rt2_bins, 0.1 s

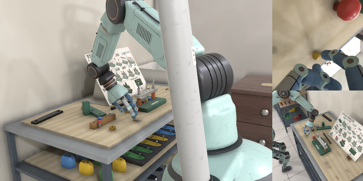R 374 -280 38, -52 -22 -82, -76 -31 57, 27, tips 0 29 102, 16 7 147, -17 7 147. Base. Camera -269 651 441, 54 -81 -25, -84 -55 -3

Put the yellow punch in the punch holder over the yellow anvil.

0 128 128 126 128 128 128 208 128 128 128 128 128 128 128 128 128 128 128 128
